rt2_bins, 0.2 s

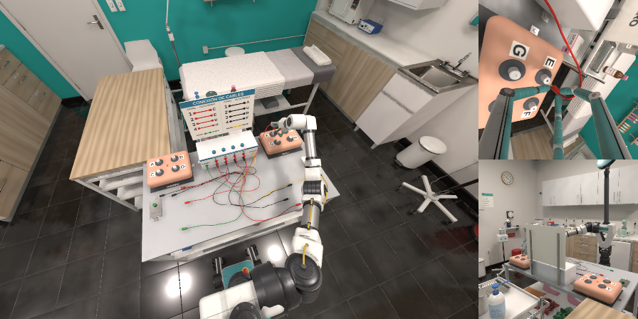R 848 -485 161, 64 -3 -77, 76 -4 64, 17, tips 0 -27 199, 9 5 201, -7 4 200. Base. Camera 147 -29 974, 53 -14 -84, -27 -96 0

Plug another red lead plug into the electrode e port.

0 126 128 125 134 126 129 252 128 128 128 128 128 128 128 128 128 128 128 128
